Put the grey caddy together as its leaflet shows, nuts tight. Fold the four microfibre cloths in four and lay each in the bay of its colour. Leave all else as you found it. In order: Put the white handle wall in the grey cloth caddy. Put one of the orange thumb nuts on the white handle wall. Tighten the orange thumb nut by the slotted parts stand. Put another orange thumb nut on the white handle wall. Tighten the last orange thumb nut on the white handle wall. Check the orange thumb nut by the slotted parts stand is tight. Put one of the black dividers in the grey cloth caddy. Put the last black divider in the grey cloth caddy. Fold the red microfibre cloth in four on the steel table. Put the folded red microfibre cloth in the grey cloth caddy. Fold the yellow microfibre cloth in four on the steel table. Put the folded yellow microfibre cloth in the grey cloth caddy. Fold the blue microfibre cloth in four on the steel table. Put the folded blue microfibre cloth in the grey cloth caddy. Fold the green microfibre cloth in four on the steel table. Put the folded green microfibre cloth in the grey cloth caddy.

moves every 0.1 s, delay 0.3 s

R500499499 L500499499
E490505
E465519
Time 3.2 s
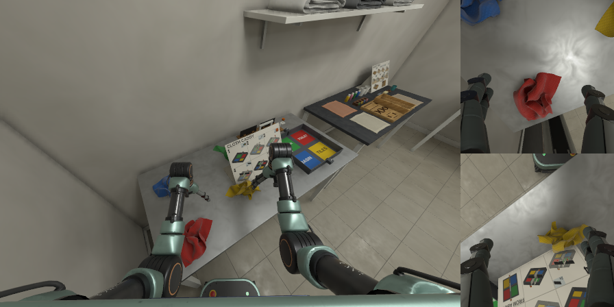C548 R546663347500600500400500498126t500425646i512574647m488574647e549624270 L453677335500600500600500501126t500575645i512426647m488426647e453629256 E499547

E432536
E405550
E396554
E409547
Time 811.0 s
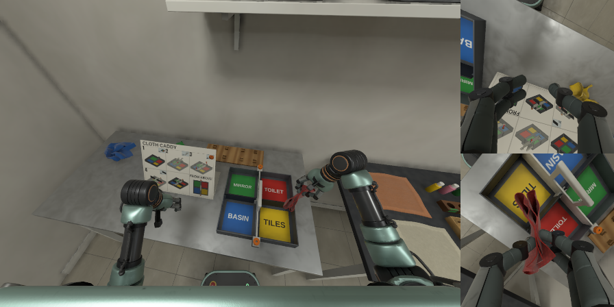C549 R576649324479597508443481580001t500491644i512509646m488508646e602619246 L437656309500598520402504483032t500525646i512476647m488476647e433632226 E500549

hold
hold
hold
hold
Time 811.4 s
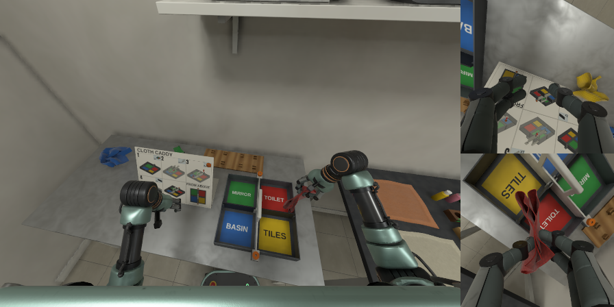C549 R576649324479597508443481580001t500491644i512509646m488508646e602619244 L437656309500598520402504483032t500525646i512476647m488476647e432632224 E500549

hold
hold
hold
hold
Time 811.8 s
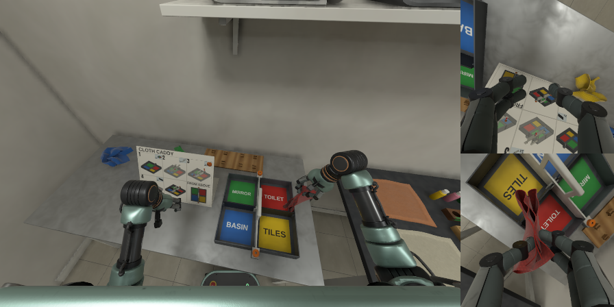C549 R577649325479597509443481580001t500491644i512509646m488508646e602619247 L437656310500598521402504483032t500525646i512476647m488476647e433633227 E500549

hold
hold
hold
hold
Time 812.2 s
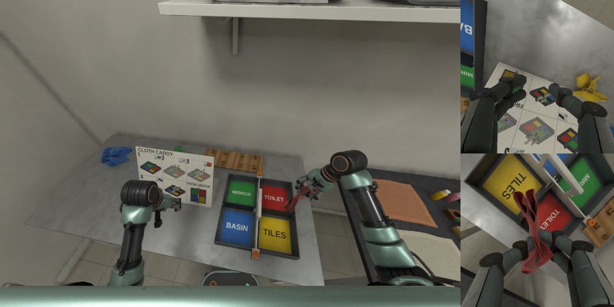C549 R576649325479597509443481580001t500491644i512509646m488508646e602619246 L437656310500598521402504483032t500525646i512476647m488476647e433633226 E500549

hold
hold
hold
hold
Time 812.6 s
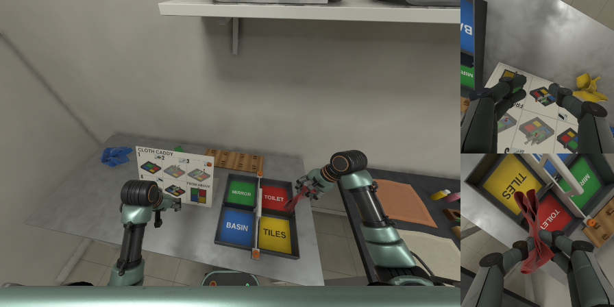C549 R576649325479597508443481580001t500491644i512509646m488508646e602619246 L437656310500598521402504483032t500525646i512476647m488476647e433633226 E500549

hold
hold
hold
hold
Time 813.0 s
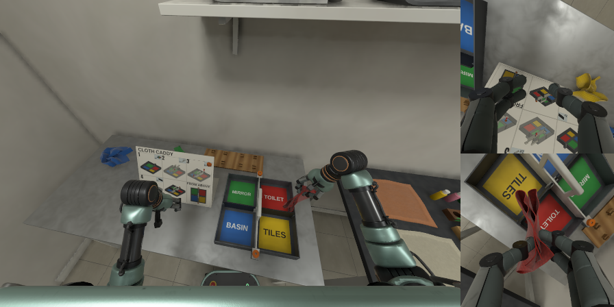C549 R576649325479597509443481580001t500491644i512509646m488508646e602619247 L437656310500598521402504483032t500525646i512476647m488476647e433633226 E500549

hold
hold
hold
hold
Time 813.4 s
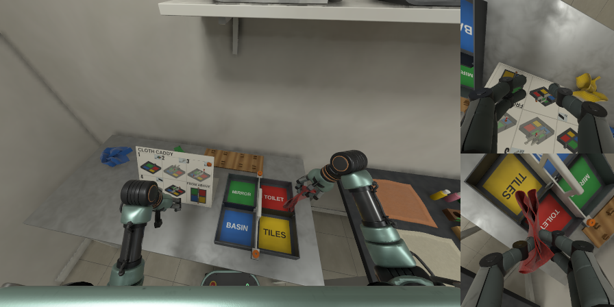C549 R576649325479597508443481580001t500491644i512509646m488508646e602619246 L437656310500598521402504483032t500525646i512476647m488476647e433633226 E500549

hold
hold
hold
hold
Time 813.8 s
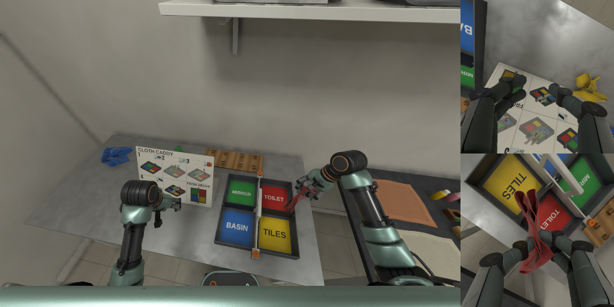C549 R576649325479597508443481580001t500491644i512509646m488508646e602619246 L437656310500598521402504483032t500525646i512476647m488476647e433633226 E500549

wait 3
R500505499499500499500
R500511499498500497500
R499516498496501496500
R499519498495501495500
R499521500495501495500
